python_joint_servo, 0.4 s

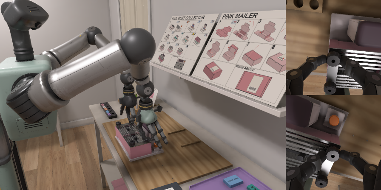R joints 119 24 -125 113 -59 16 -119, 483 -121 108, 0 1 -100, 41 -91 -1, 20, tips 0 -20 145, 23 90 140, 0 17 146, -23 94 137. L joints 118 21 -122 111 -61 16 -92, 483 96 107, 1 0 -100, 2 -100 0, 20, tips 0 20 145, 23 -91 138, 0 -18 146, -23 -94 137. Torso joints 664. Base. Camera 145 -936 614, 35 88 -32, 92 -39 -4
right.servo_j([2.083, 0.426, -2.181, 1.968, -1.037, 0.281, -2.085])
right.gripper.move(0.020)
right.move_thumb(0.000, -0.020, 0.145)
right.move_index(0.023, 0.090, 0.140)
right.move_middle(0.000, 0.017, 0.146)
right.move_ring(-0.023, 0.094, 0.137)
left.servo_j([2.054, 0.368, -2.136, 1.941, -1.062, 0.278, -1.600])
left.gripper.move(0.020)
left.move_thumb(0.000, 0.020, 0.145)
left.move_index(0.023, -0.091, 0.138)
left.move_middle(0.000, -0.018, 0.146)
left.move_ring(-0.023, -0.094, 0.137)
torso.move(0.664)
base.move(0.000, 0.000, 0.000)

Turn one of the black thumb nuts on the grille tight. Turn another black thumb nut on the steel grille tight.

right.servo_j([2.023, 0.458, -2.096, 1.961, -1.125, 0.248, -1.248])
right.gripper.move(0.005)
right.move_thumb(0.000, -0.010, 0.141)
right.move_index(0.023, 0.083, 0.143)
right.move_middle(0.000, 0.002, 0.140)
right.move_ring(-0.023, 0.085, 0.142)
left.servo_j([2.126, 0.327, -2.232, 1.951, -0.955, 0.313, -2.434])
left.gripper.move(0.006)
left.move_thumb(0.000, 0.009, 0.141)
left.move_index(0.023, -0.080, 0.145)
left.move_middle(0.000, -0.002, 0.140)
left.move_ring(-0.023, -0.085, 0.143)
